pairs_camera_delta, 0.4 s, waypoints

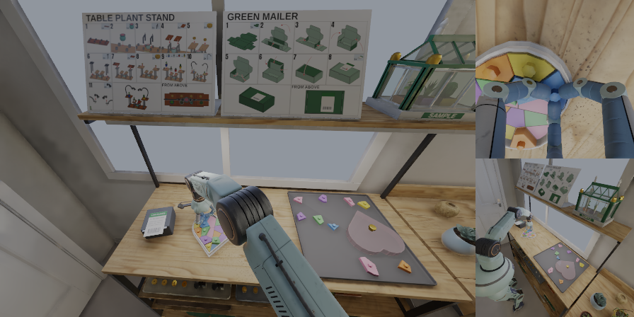R -168 296 797, 1 81 58, 27 -56 78, 12, tips 0 -14 132, 13 7 132, -12 6 132. Base. Camera 722, 0 -81 -58

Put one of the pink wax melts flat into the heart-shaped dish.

position x=+10 y=-24 z=-21 rotation rx=-0.1 ry=+0.7 rz=+0.5 grip=+21 thumb thumb_x=+0 thumb_y=-10 thumb_z=+1 index index_x=+9 index_y=+5 index_z=+0 middle middle_x=-9 middle_y=+6 middle_z=+0 | base forward=+0 left=+0 turn_left=+0.0
